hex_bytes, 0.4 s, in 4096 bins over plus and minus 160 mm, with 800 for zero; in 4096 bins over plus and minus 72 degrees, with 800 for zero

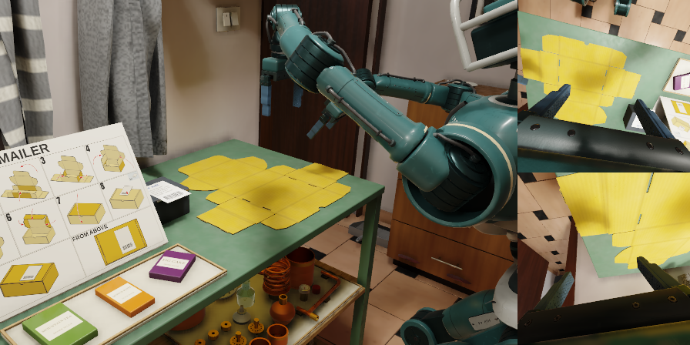R 205 455 1455, -47 80 36, -58 2 -81, 110. L 65 309 1175, 0 100 0, -66 0 -75, 110. Base. Camera 1359, 1 38 92, 100 -2 0

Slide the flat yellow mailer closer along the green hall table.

89983581682A874875000800800800800800800000800800800
